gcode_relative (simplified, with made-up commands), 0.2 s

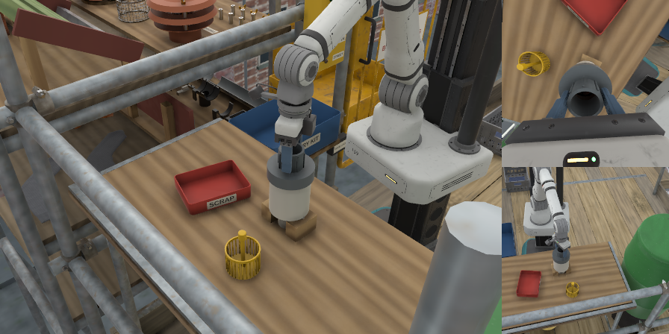R 551 145 216, 0 0 -100, -79 -62 0, 60. Camera 1071 851 866, -40 -68 -61, -86 52 -1

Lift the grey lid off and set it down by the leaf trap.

G91 G1 X-0.3 Y0.0 Z2.3 A0.3 B-0.2 C17.1 S50.9
